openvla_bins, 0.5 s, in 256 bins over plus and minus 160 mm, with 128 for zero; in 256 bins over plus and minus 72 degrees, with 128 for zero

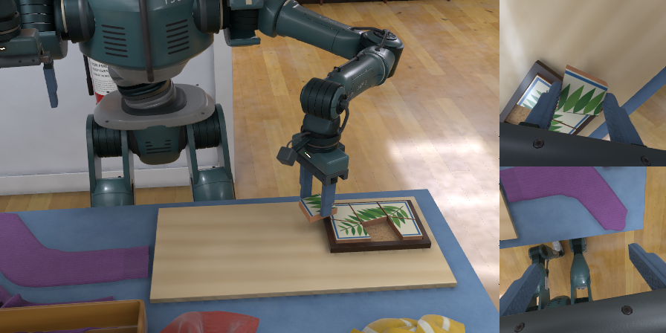R -398 -110 1028, 1 84 55, -99 10 -14, 110. L 122 63 1108, 0 84 54, -50 -47 73, 53. Base. Camera 738, -1 -84 -55

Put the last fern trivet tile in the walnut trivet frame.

128 128 128 128 128 128 255 193 136 116 128 53 78 95 128 128 128
